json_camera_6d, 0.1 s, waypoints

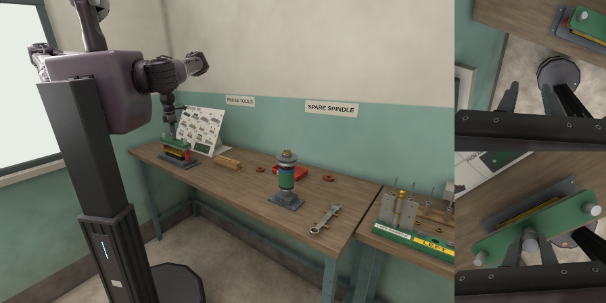R -318 -104 1367, 7 93 37, 42 31 -85, 27. L -596 -224 1335, 8 92 37, 86 12 -49, 38. Base. Camera 561, -8 -92 -37
{"right": {"position": [-0.318, -0.104, 1.367], "rotation": [0.906, -0.218, 0.363, 0.417, 0.310, -0.855], "gripper": 0.027}, "left": {"position": [-0.596, -0.224, 1.335], "rotation": [0.499, -0.360, 0.788, 0.863, 0.122, -0.491], "gripper": 0.038}, "base": [0.000, 0.000, 0.000]}

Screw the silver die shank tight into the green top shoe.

{"right": {"position": [-0.320, -0.104, 1.366], "rotation": [0.983, -0.127, 0.130, 0.167, 0.346, -0.924], "gripper": 0.015}, "left": {"position": [-0.597, -0.224, 1.335], "rotation": [0.507, -0.359, 0.783, 0.858, 0.126, -0.498], "gripper": 0.038}, "base": [0.000, 0.000, 0.001]}
